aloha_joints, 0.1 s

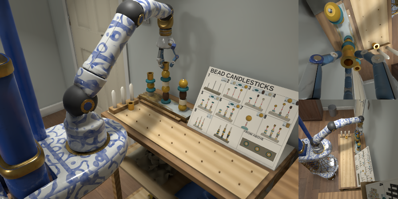R joints 3 39 28 69 -18 77 -104, 597 126 250, 0 0 -100, -61 79 0, 39, tips 0 -27 146, 24 13 146, -24 13 146. Torso joints 502. Base. Camera -252 -702 688, 58 66 -47, 74 -67 -4
[0.052, 0.682, 0.497, 1.196, -0.316, 1.338, -1.810, 0.27, 0.000, -0.027, 0.146, 0.024, 0.013, 0.146, -0.024, 0.013, 0.146, 0.502, 0.000, 0.000, 0.000]

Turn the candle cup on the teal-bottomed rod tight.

[0.105, 0.702, 0.596, 1.197, -0.382, 1.350, -2.259, 0.27, 0.000, -0.027, 0.146, 0.023, 0.013, 0.146, -0.024, 0.014, 0.146, 0.502, 0.000, 0.000, 0.000]
